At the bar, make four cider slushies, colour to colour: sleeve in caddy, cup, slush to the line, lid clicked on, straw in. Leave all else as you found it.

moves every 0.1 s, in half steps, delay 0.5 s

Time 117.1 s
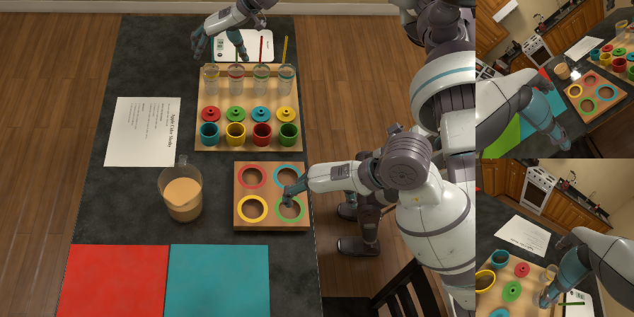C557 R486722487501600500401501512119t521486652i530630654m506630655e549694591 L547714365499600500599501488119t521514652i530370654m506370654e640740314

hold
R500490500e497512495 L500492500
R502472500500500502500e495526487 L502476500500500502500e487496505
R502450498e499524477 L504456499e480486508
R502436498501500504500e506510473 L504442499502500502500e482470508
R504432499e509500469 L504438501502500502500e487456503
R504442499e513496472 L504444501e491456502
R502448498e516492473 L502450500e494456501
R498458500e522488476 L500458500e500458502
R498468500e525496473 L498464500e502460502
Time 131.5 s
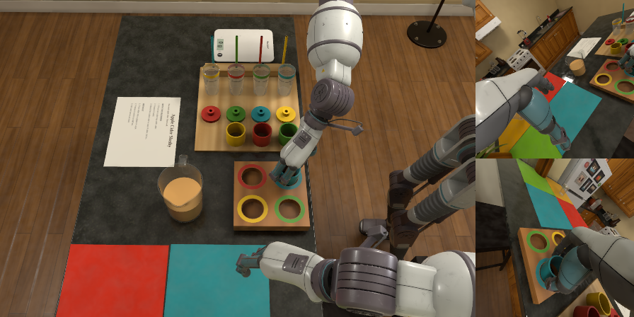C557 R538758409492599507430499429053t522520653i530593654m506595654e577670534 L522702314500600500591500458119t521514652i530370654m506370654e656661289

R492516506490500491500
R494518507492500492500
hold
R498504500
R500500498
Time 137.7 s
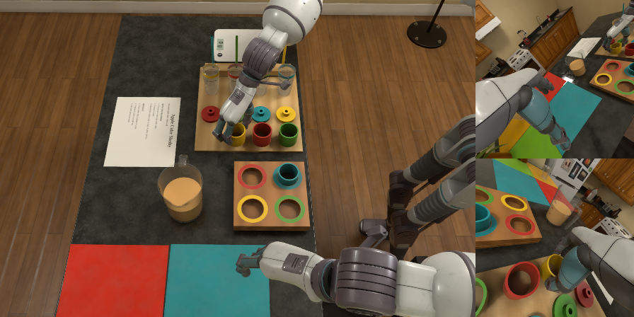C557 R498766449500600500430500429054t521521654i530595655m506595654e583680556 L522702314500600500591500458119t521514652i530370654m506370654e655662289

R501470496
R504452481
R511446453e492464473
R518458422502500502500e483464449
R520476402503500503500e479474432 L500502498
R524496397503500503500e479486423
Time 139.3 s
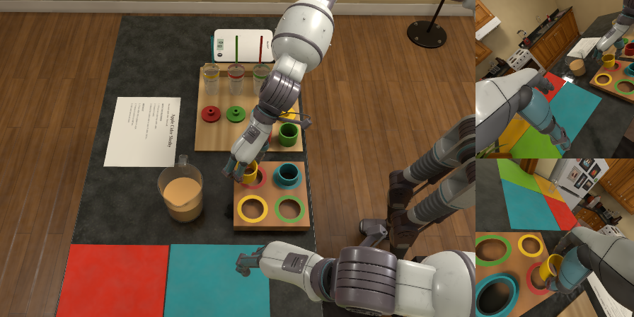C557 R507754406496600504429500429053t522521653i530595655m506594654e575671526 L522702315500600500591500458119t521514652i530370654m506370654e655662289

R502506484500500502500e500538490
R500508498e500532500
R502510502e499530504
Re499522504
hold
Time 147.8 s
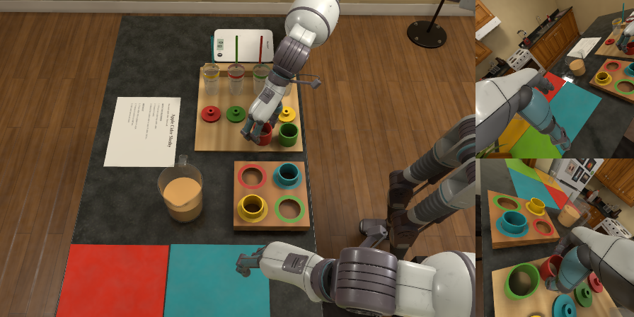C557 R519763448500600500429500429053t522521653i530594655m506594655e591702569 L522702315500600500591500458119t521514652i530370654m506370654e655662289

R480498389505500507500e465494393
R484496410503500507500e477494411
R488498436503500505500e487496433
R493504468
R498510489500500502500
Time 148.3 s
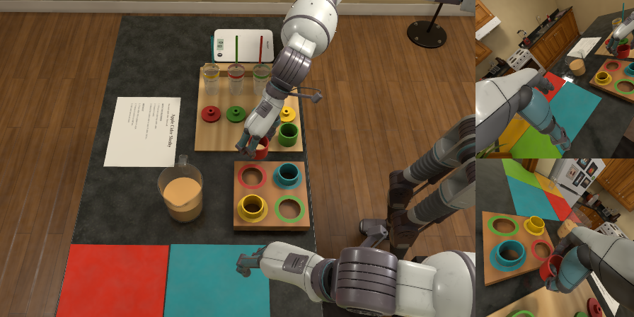C557 R515755426497600504429500429053t522521653i530594655m506594655e582696551 L522702314500600500591500458119t521514652i530370654m506370654e655662289

R498512500
R498506502
R500504500
hold
hold
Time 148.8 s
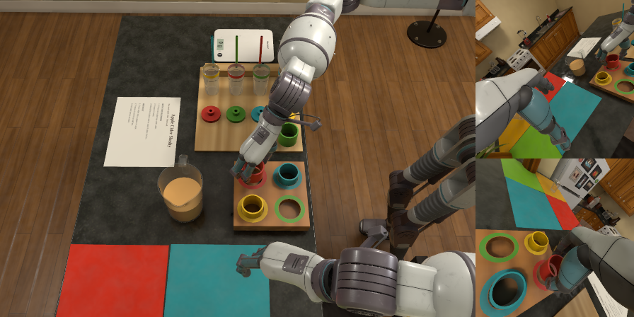C557 R511755409494600507429501429053t522521653i530594655m506594655e577695531 L522702314500600500591500458119t521514652i530370654m506370654e655662289

hold
R502506502502500502500
R503514505503500503500
R503516505503500503500
R502512500
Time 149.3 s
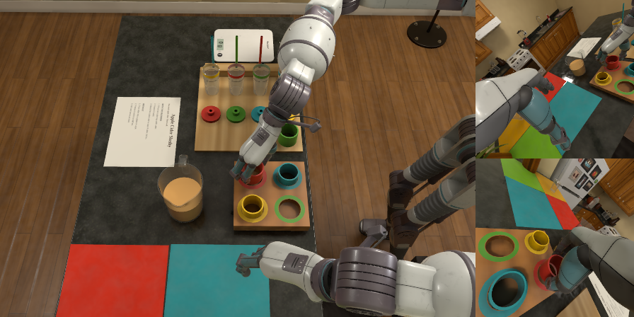C557 R511756409494600506429500429053t522521653i530594655m506594655e577696531 L522702314500600500591500458119t521514652i530370654m506370654e655662289

R503508497
R503506495
R502506498
R500510500
R497514503497500495500
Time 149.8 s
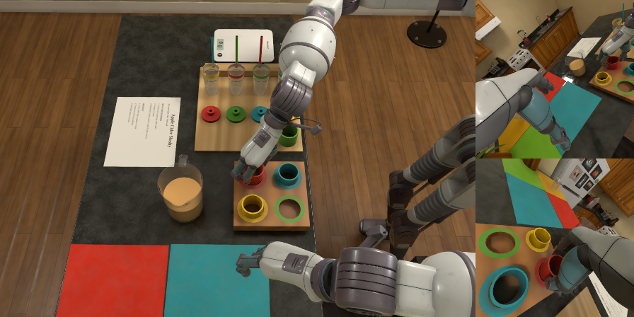C557 R512758410492599508429500429053t522521653i530594655m506594655e577697531 L522702314500600500591500458119t521514652i530370654m506370654e655662289

R495514505492500492500
R492516506492500492500
R495516505494500492500
R498510502495500495500
hold
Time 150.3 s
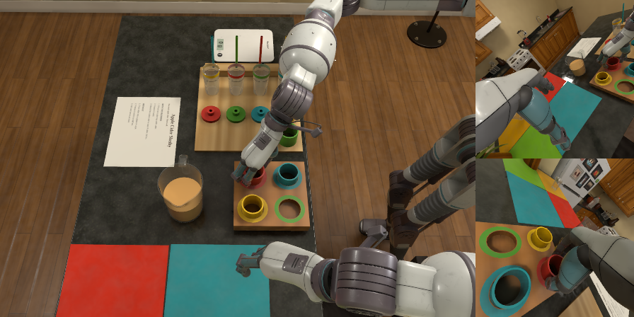C557 R512760409492599508429500429053t522521653i530594655m506594655e577698531 L522702314500600500591500458119t521514652i530370654m506370654e655662289

R500500500
hold
Rt501508499i500495499
Rt500503500i500498500m500499500
Rt500499500i500501500m500501500
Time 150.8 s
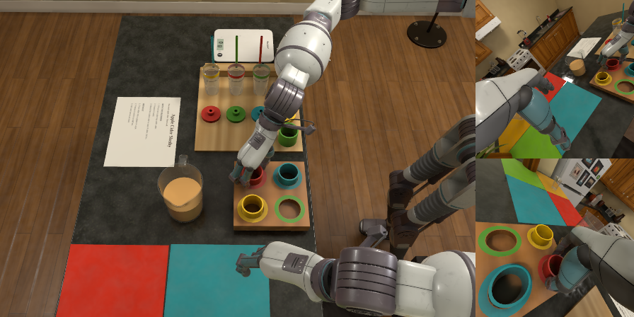C557 R511764410498600502429500429053t522521653i530594655m506594655e578702533 L522702314500600500591500458119t521514652i530370654m506370654e655662289

hold
Rt500499500i500501500m500501500
Rt500499500i500501500m500501500
Rt500497500i500503500m500503500
Rt500495500i500505500m500505500
Rt500496500i500504500
Rt500498500
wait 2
R500496500
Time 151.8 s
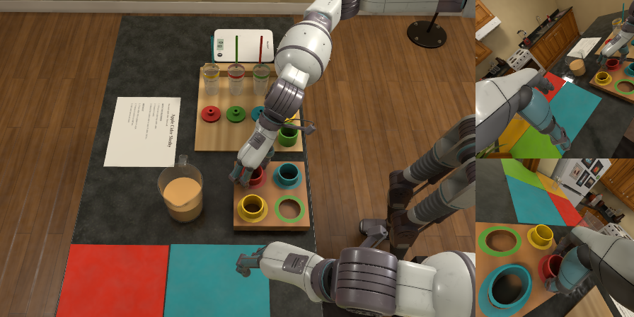C557 R511764410498600502429500429059t522518653i530598655m505597655e578702533 L522702314500600500591500458119t521514652i530370654m506370654e655662289

R502476500e497480503
R505456505t500499500i500501500m500501500
R522448530
R542458557i500501500
R557474583498500498500i500501500
R565490591e532494604
R569500594e538496605
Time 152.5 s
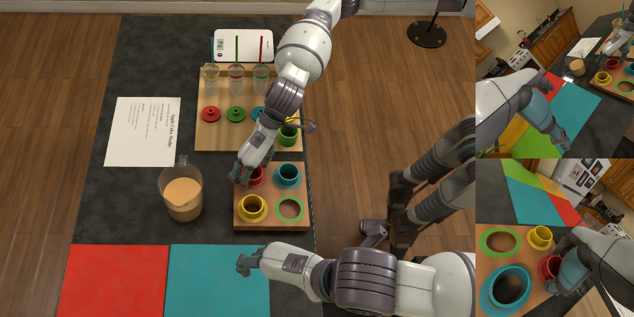C557 R511761410498600502429500429065t521515653i530601655m505601655e578701533 L522702314500600500591500458119t521514652i530370654m506370654e655662289

R569502592498500498500e544498602
R568502589e549502599
R564504586499500496500e551502592
R552512569e542504569
R532518546
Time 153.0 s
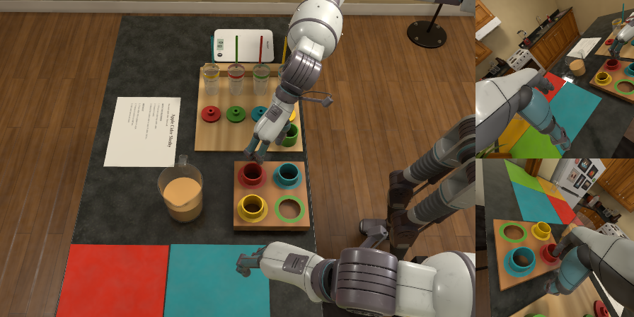C557 R523753427498600501429499429067t521514653i530602655m505602655e582697550 L522702315500600500591500458119t521514652i530370654m506370654e655662289

R516516520
hold
hold
hold
R500512502t500502500i500498500m500498500
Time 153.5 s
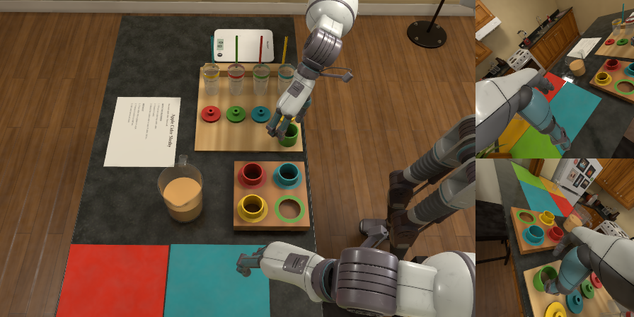C557 R539754447499600500429499429067t521514653i530602655m505602655e594697574 L522702315500600500591500458119t521514652i530370654m506370654e655662289

R499526504t500503500m500499500
R499538504t500506500i500496500m500498500
R498540502t500501500i500499500
R498536500
R500530498
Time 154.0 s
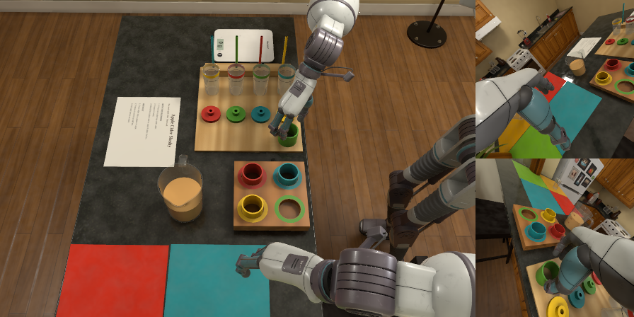C557 R540756448500600500429500429067t521514653i530602655m505602655e596698576 L522702314500600500591500458119t521514652i530370654m506370654e655662289

R502516498
hold
R500500500
Rt500501500i500498500m500498500
Rt500504500i500495500m500494500
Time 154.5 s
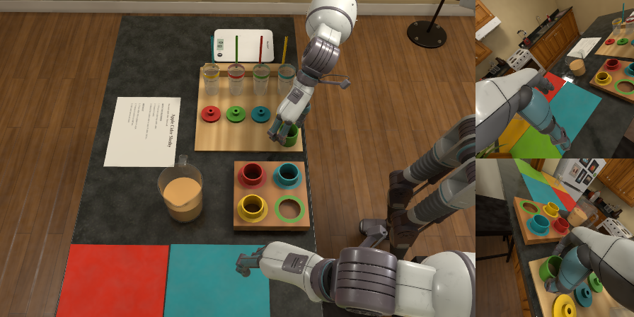C557 R540764449500600500429500429062t521517653i530599655m505600655e596703576 L522702314500600500591500458119t521514652i530370654m506370654e655662289

R500498500
Rt500504500i500495500m500495500
Rt500501500i500499500m500499500
Rt500504499i500498499m500498499
Rt500509499i500496499m500497499
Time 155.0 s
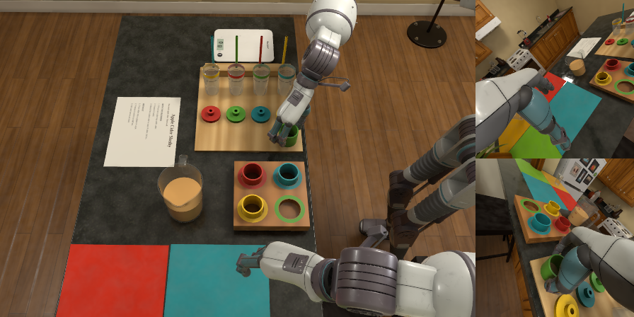C557 R540766448500600500429500429061t521517653i530599655m505598655e597704576 L522702314500600500591500458119t521514652i530370654m506370654e655662289

Rt500511499i500494500
Ri500495500
Rt500511499i500493499m501495499
Rm501494499
hold
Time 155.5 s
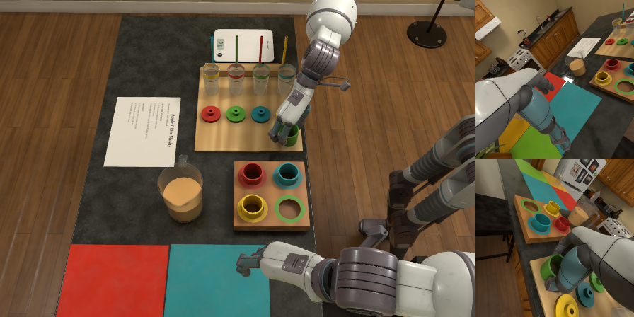C557 R540766448500600500429500429054t522520653i530594654m505594655e597704576 L522702314500600500591500458119t521514652i530370654m506370654e655662289

R500496500
R500476500
R499450496e494468501
R498422481e482452488
R501412459502500500500e470448469
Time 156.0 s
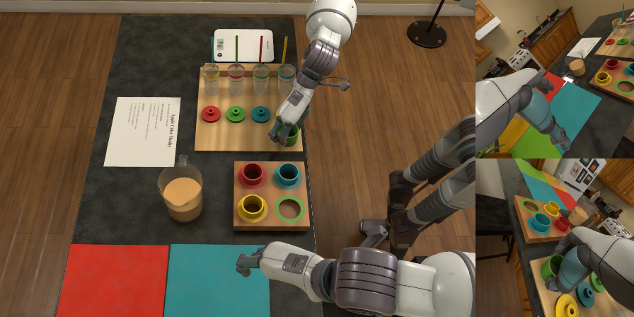C557 R540766448500600500429500429052t521521653i530593654m506594655e597704576 L522702314500600500591500458119t521514652i530370654m506370654e655662289

R500430426e457462439
R498458399503500503500e448476412
R498484385503500503500e446488395
R497494380503500505500e451494390
R499500381503500505500e456498387
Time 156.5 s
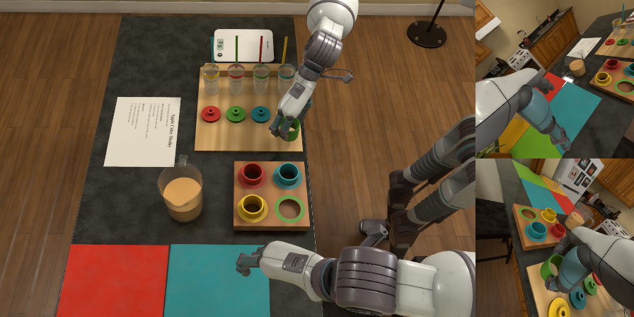C557 R539757447499600500429499429052t521520653i530593654m506594655e595699575 L522702315500600500591500458119t521514652i530370654m506370654e655662289

R500500383503500505500e463498385
R500500383503500505500t502511499m500495499e469496384
R498502383503500505500e475496384
R498510383e481500385
R498520393501500504500
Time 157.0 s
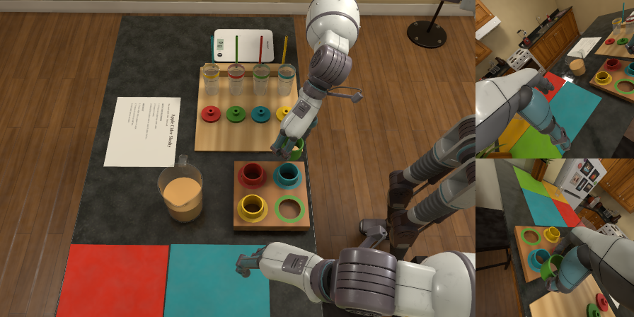C557 R539747420498600503429500429052t521520653i530593654m506594655e583693554 L522702314500600500591500458119t521514652i530370654m506370654e655662289

R498532428
R500542465
R499538494500500502500
R500524502
R497510503t500512498
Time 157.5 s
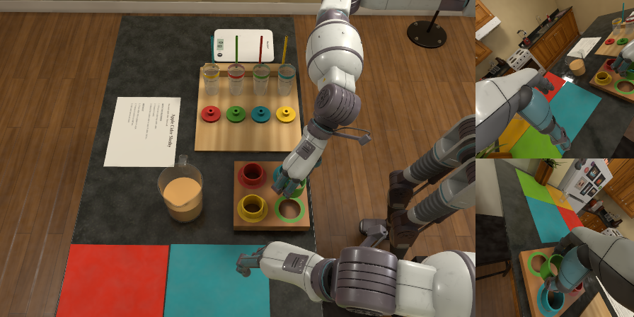C557 R538748390495600506429501429052t523520653i530593654m506593655e575692524 L522702314500600500591500458119t521514652i530370654m506370654e655662289

R500508500
hold
hold
hold
hold
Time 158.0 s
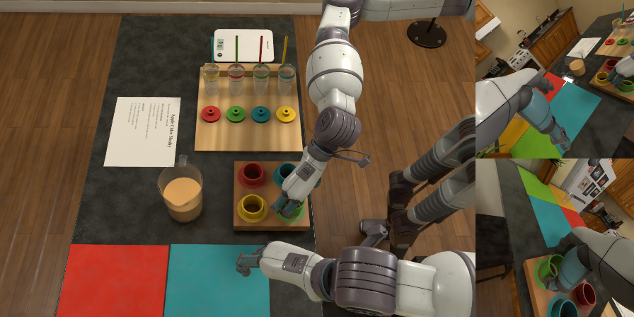C557 R538755383494600506429500429052t523520653i530593654m506593655e574697513 L522702315500600500591500458119t521514652i530370654m506370654e655663289

R498508502
R496514501502500502500
R496518501t499511499
R500512500
R502508498
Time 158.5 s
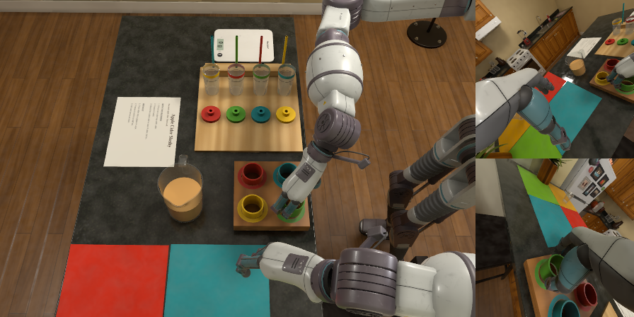C557 R538756383493600506429500429052t523521653i530593654m506593655e575697514 L522702314500600500591500458119t521514652i530370654m506370654e655663289

R505504497
R503506497e501496496
R500510500
R495512503497500495500
R495516505494500492500
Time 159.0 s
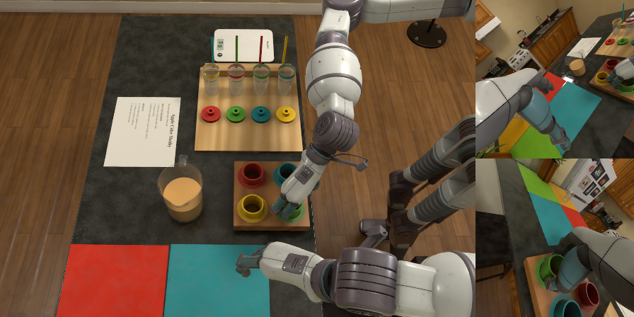C557 R537759383492599507429500429052t522520653i530593654m506593655e575699513 L522702314500600500591500458119t521514652i530370654m506370654e655663289

R492518506492500492500
R495516505492500492500
R497512503
hold
hold
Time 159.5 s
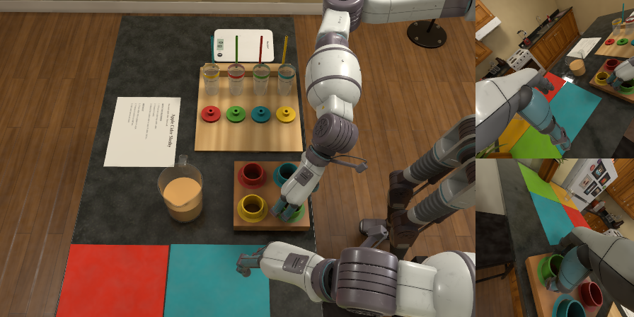C557 R537762383494600506429500429052t521520653i530593654m506593655e575699513 L522702314500600500591500458119t521514652i530370654m506370654e655662289

hold
R498500500
hold
hold
hold
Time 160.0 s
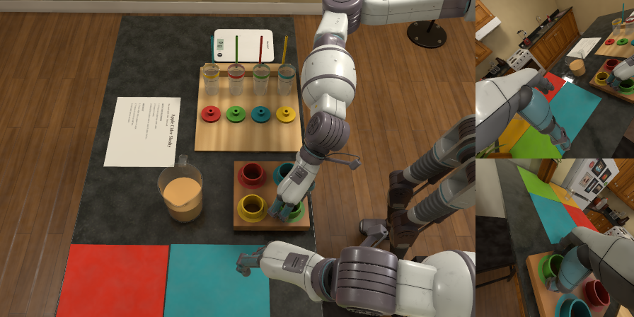C557 R537764384499600501429500429052t521520653i530593654m506593655e576703516 L522702315500600500591500458119t521514652i530370654m506370654e655662289

Rt501510499i499495500m500496499
R500502500t501504500i500498500m500498500
Rt500499500i501500500m500501500
R502504500i500501500
Rt500499500m500501500
Rt500499500i500501500m500501500
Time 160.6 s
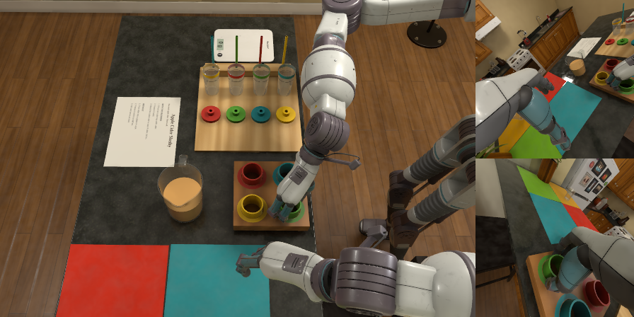C557 R537764384499600501429500429052t521520653i530593654m506593655e576703516 L522702314500600500591500458119t521514652i530370654m506370654e655662289

Rt500497500i500503500m500502500
Rt500494500i500507500m500507500
Rt501494500i500507500m500507499
Rt501494500i499507500m500507499
Rm500503500
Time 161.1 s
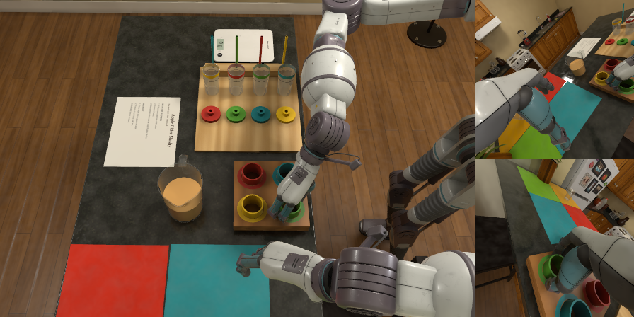C557 R537764384499600501429500429055t521519653i530594655m506595655e576703516 L522702314500600500591500458119t521514652i530370654m506370654e655662289

Ri499503500m500499500
R500502500t501500500m501500500
R500484500t500502500i500499500
R497462503t500506500i500496500m500499500
R486442524t500510500i500493500m500497500
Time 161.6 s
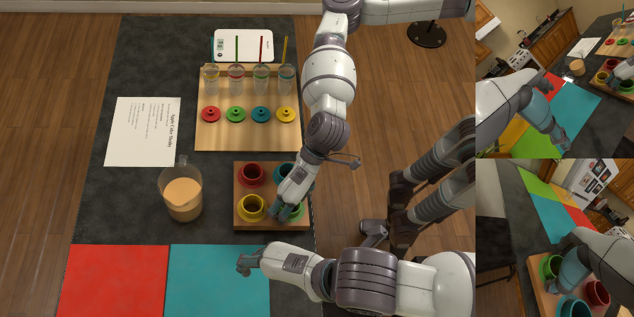C557 R537764384499600501429500429067t521514653i530601654m505602654e576703516 L522702314500600500591500458119t521514652i530370654m506370654e655662289

R473440553t500499500i500499500m500499500
R459454581t500497500m500499500e504470571
R450472595t500495500e508478580
R446486601e512488583
R446492601498500498500e514496581
R446488601e517494578
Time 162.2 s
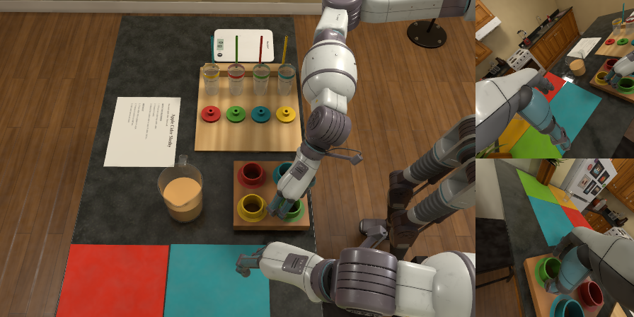C557 R536757385498600501429500429062t521518653i529600654m506602654e575700518 L522702314500600500591500458119t521514652i530370654m506370654e656662289

R446486601e520492572
R449486599e522492567
R448490601e523494563
R446490601e521494560
R444490600e522494556
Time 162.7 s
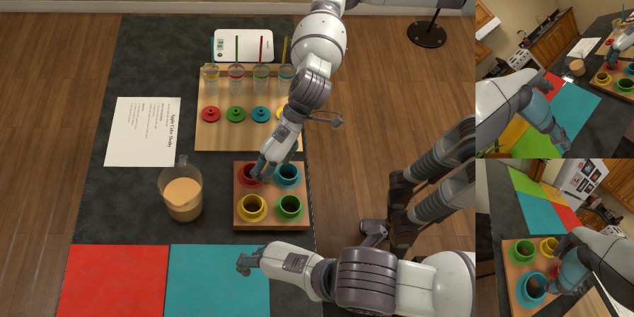C557 R524750408499600501429500429065t521515653i529601654m506601654e578696537 L522702315500600500591500458119t521514652i530370654m506370654e655662289

R447488599e521496552
R446486601500500500500e522496548
R448488601e521496544
R446490601e520498539
R446488601e517498533
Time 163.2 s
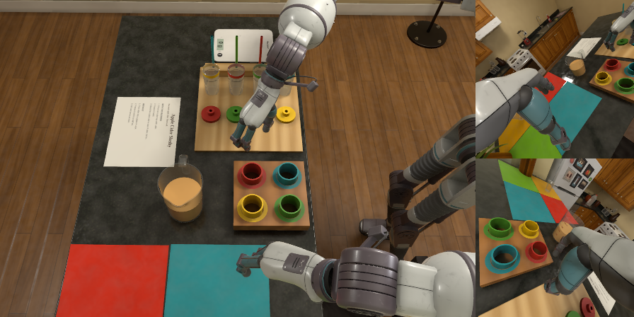C557 R511747434499600500429500429065t521515653i529601654m506601654e583694554 L522702314500600500591500458119t521514652i530370654m506370654e656662289

R446488601e516498528
R447488599500500500500e515498524
R447488599e512498521
R447490599e509500516
R447490597e506498512
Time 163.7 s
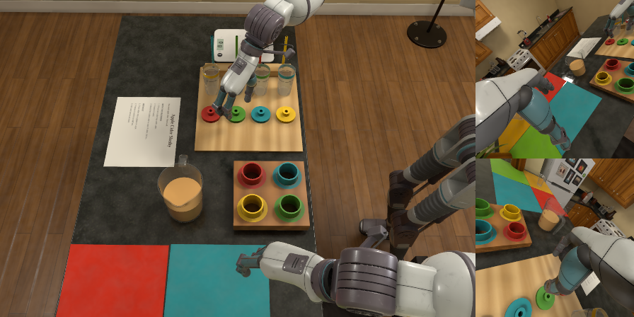C557 R498744460499600500429500429065t521515653i529601654m506601654e589693566 L522702314500600500591500458119t521514652i530370654m506370654e656662289

R457494580
R471504555500500500500
R486510527
hold
hold
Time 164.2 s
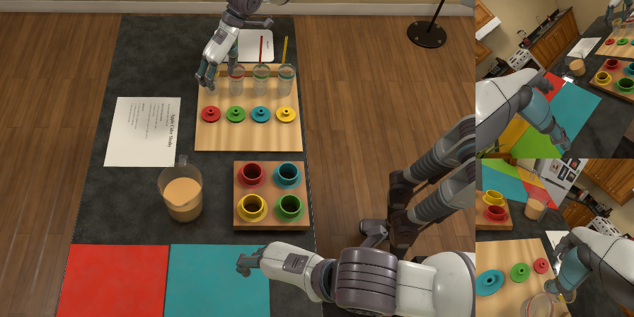C557 R484741485500600500430500429065t521515653i529601654m506601654e592693572 L522702314500600500591500458119t521514652i530370654m506370654e655662289

hold
R502514502t500502500i501499500m500499500
R499528506t500501500m499500500
R498542508t500505500i500497500m500499500
R497544503t500501500i500499500m500499500
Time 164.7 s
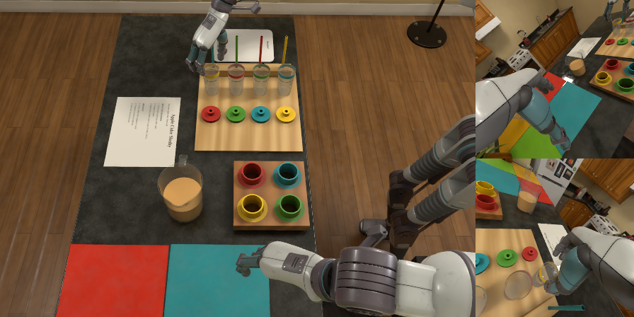C557 R478742498500600499430499429065t521515653i529601654m506601654e593694573 L522702315500600500591500458119t521514652i530370654m506370654e655662289

R500538500t500501500i500499500
R500532498t500505500i500497500m500498500
R500518500t500499500i500499500m500500501
R500508500t500503500i500498500m500499500
R500500500t500498500i500501500m500499500
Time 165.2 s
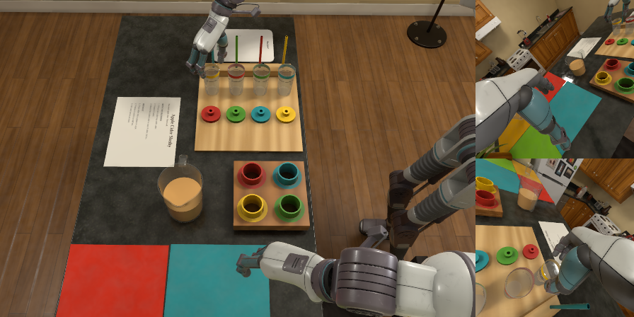C557 R478746499500600500430500429063t521516653i530600654m506601654e593696573 L522702314500600500591500458119t521514652i530370654m506370654e655662289

Rt500501500i500498500m500498500
Rt500504500i500495500m500495500
Rm500495500
R500498500t500504500i500495500m500495500
Rt500499500i499500500m500495500
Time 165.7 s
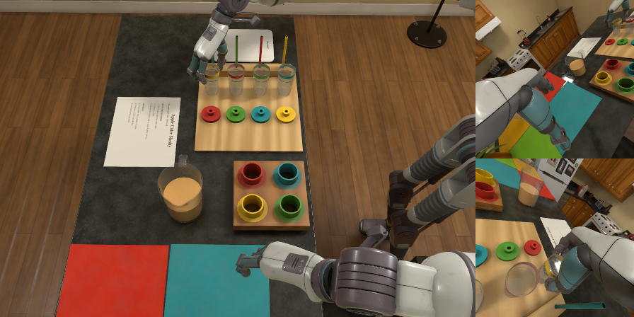C557 R478753499500600500430500429058t521519653i530597654m506599655e594700573 L522702314500600500591500458119t521514652i530370654m506370654e655662289

Rt500502500i500498500m500500499
Rt500507499i500496499m500500499
Rt501510498i500494499m500500499
hold
Rt501508499i500493499m500497500
Ri500492499
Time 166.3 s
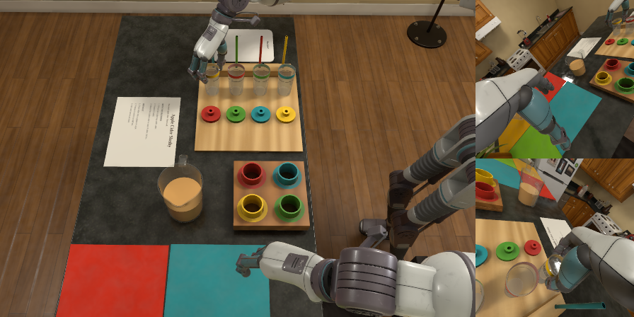C557 R478753499500600500430500429050t522522653i530593655m506592655e594700573 L522702314500600500591500458119t521514652i530370654m506370654e655662289

hold
R500496498i500493499m500499500
R501476496e500480502
R505456487
R514444458
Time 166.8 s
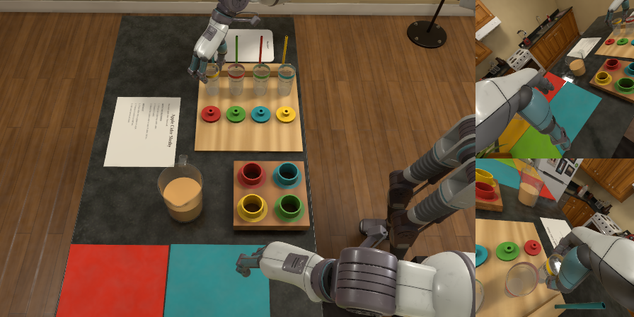C557 R478753499500600500430500429047t521524653i530593654m506592654e594700573 L522702314500600500591500458119t521514652i530370654m506370654e655662289

R526456424
R531468398
R531478390e478480468
R532490386e478482462
R531488390e477484458
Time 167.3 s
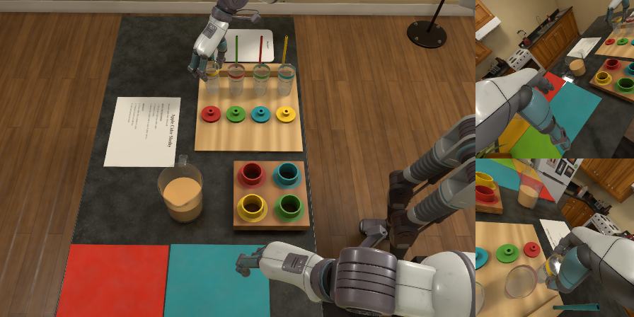C557 R478748498499600500430499429047t521524653i530592654m506591654e593697573 L522702315500600500591500458119t521514652i530370654m506370654e656662289

R533486391e476488453
R535488391e474490451
R534488389e475490447
R532486388e475488441
R532486388e475486437
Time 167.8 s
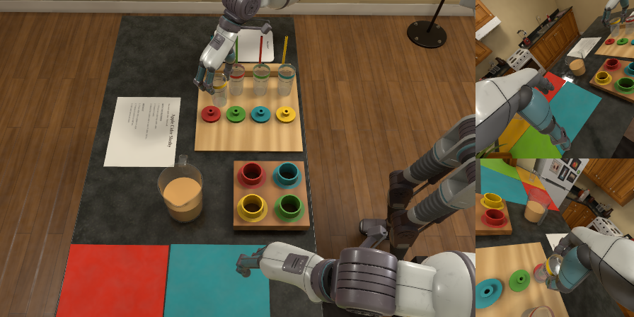C557 R485741474500600500429500429047t521524653i530592654m506591654e589692567 L522702314500600500591500458119t521514652i530370654m506370654e655662289

R534490389e476488435
R533488391e477488431
R533486391e480488428
R533486391e480486424
R534488389e483488420
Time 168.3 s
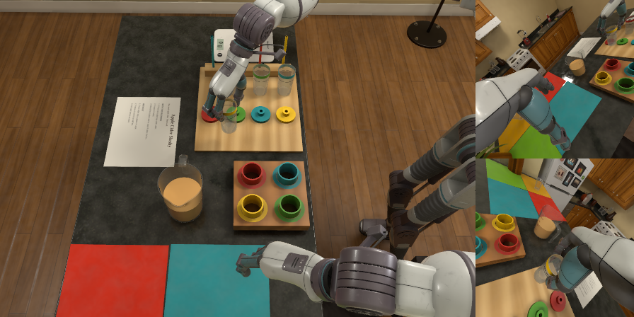C557 R493737446500600500429500429047t521524653i530592654m506591654e583689554 L522702315500600500591500458119t521514652i530370654m506370654e655662289

R534490389e484488416
R532486388e489486415
R533488391e491488412
R532492396e495490415
R523508425
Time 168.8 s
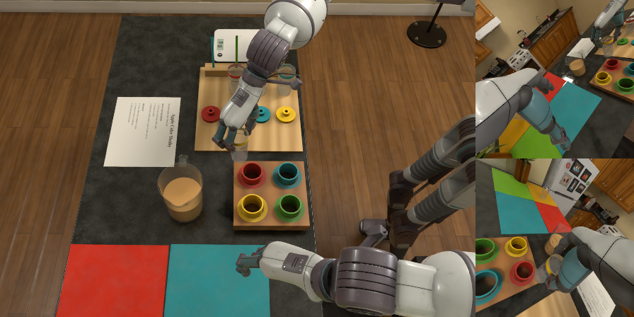C557 R501734418500600500430500429047t521524653i530592654m506591654e577685536 L522702315500600500591500458119t521514652i530370654m506370654e655662289

R514526458
R503526486
hold
hold
hold
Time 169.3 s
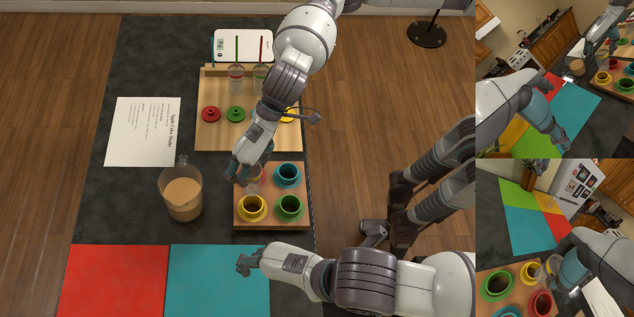C557 R508731392500600500430500429047t521524653i530592654m506591654e574682514 L522702314500600500591500458119t521514652i530370654m506370654e655662289

hold
hold
R500508502503500505500
R499518504505500507500
R499532504
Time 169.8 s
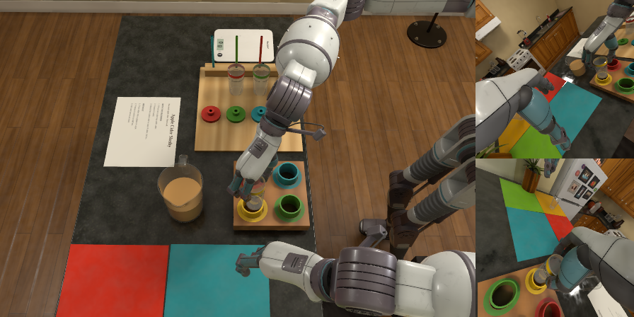C557 R510735384499600500430499429047t521524653i530592654m506591654e574684509 L522702315500600500591500458119t521514652i530370654m506370654e655662289

R500542502502500502500
R500548500
R500548500e500520500
R498542500
R500536500
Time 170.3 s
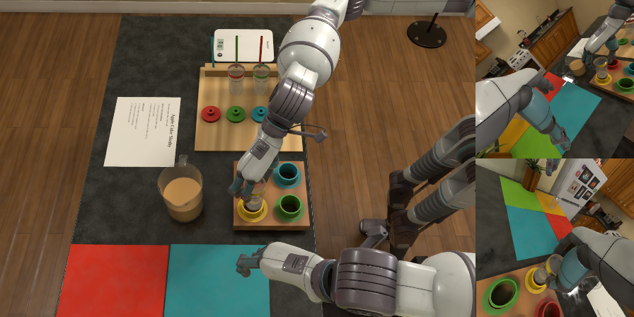C557 R511736384497600501430499429047t521524653i530592654m506591654e574684509 L522702314500600500591500458119t521514652i530370654m506370654e656662289

R500520500
R500508500t502509499m500498499
hold
hold
Rt501507500i499495500m500499500
